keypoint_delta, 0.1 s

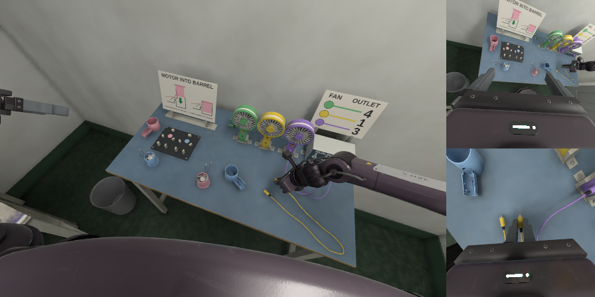R 225 683 310, -24 92 30, 76 -1 64, 11. L -413 306 321, 47 73 50, 88 -32 -36, 110. Base. Camera 741, 0 82 57, 100 0 0

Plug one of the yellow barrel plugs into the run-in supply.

R514461503528503519517502499 L500500500500499499500499499
